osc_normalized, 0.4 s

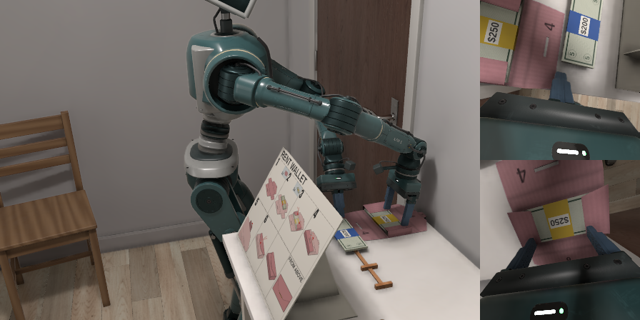R 502 -269 25, -18 -6 -98, -20 98 -3, 99. L 342 -238 16, 4 -59 -81, -98 -18 8, 0. Base. Camera 66 -1637 828, -1 92 -40, 100 -1 -6

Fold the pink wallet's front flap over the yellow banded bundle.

[0.000, 0.000, 0.000, 0.000, 0.000, 0.000, -0.79, 0.025, 0.005, 0.103, 0.000, 0.000, 0.000, 1.00, 0.000, 0.000, 0.000]
